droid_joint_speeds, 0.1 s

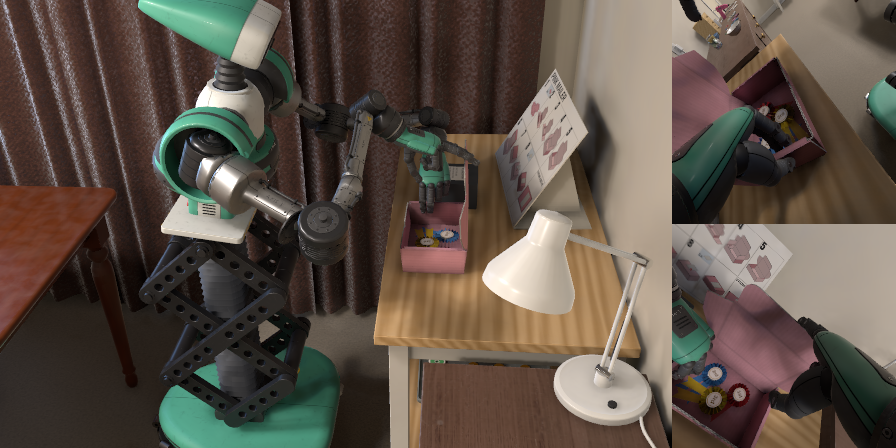R joints 76 31 -62 122 38 -98 65, 487 -19 1019, 15 2 -99, 98 12 15, 96, tips 15 24 124, 27 144 96, 4 153 102, -10 40 66, -22 39 59. L joints 43 37 -33 97 80 -86 -52, 479 126 854, 0 0 -100, -3 100 0, 4, tips 15 -38 124, 23 -56 126, 6 -57 125, -10 -42 56, -22 -42 51. Torso joints 234. Base. Camera 517 -1490 1798, -14 84 -52, 99 13 -5

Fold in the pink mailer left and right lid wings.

[-0.25, 0.21, -0.35, 0.69, -0.79, 0.00, 0.43, 0.00, 0.000, 0.000, 0.000, -0.002, -0.013, 0.012, 0.000, 0.000, 0.000, 0.000, 0.000, 0.000, 0.000, 0.000, 0.000, 0.01, 0.00, 0.00, 0.00, 0.00, 0.00, 0.00, 1.00, 0.000, 0.000, 0.000, 0.000, 0.000, 0.000, 0.000, 0.000, 0.000, 0.000, 0.000, 0.000, 0.000, 0.000, 0.000, -0.001, 0.000, 0.000, 0.00]
